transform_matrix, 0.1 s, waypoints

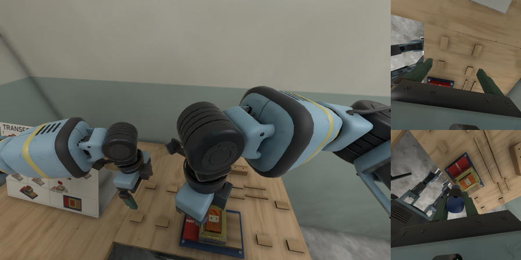R 317 -17 239, 0 -1 -100, 86 -52 0, 33. L 426 175 131, 0 0 -100, 99 -15 0, 106. Head 0 38. Camera 182 0 563, 79 0 -62, 0 -100 0
right matrix: 0.516 0.857 0.000 0.317 0.856 -0.516 -0.006 -0.017 -0.006 0.003 -1.000 0.239; gripper: 0.033
left matrix: 0.154 0.988 0.004 0.426 0.988 -0.154 0.005 0.175 0.006 0.003 -1.000 0.131; gripper: 0.106
head: 0.000 0.665

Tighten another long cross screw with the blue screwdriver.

right matrix: 0.957 0.291 -0.003 0.316 0.291 -0.957 -0.006 -0.017 -0.005 0.005 -1.000 0.237; gripper: 0.000
left matrix: 0.155 0.988 0.001 0.425 0.988 -0.155 -0.004 0.175 -0.004 0.001 -1.000 0.131
head: -0.008 0.678
